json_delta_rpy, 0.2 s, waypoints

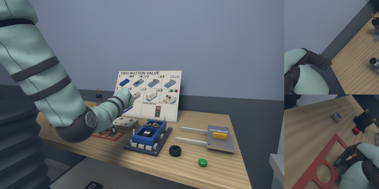R 385 -162 -2, 0 0 -100, -2 100 0, 29, tips 13 10 91, 13 68 91, 5 36 62. L 428 362 328, 0 0 -100, -100 0 0, 81, tips 13 10 103, 18 -89 104, 3 -90 105. Base. Camera -129 -592 321, 89 41 -21, 41 -91 -3

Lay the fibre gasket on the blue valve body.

{"right": {"position": {"x": -0.5, "y": 0.2, "z": -3.3}, "thumb": {"thumb_x": -0.2, "thumb_y": -0.8, "thumb_z": 0.1}, "index": {"index_x": 0.2, "index_y": -0.6, "index_z": -0.2}, "middle": {"middle_x": 0.0, "middle_y": 0.0, "middle_z": -0.7}}, "left": {"position": {"x": 0.2, "y": 0.0, "z": -0.4}}, "base": {"forward": 0.0, "left": 0.2, "turn_left": 0.0}}
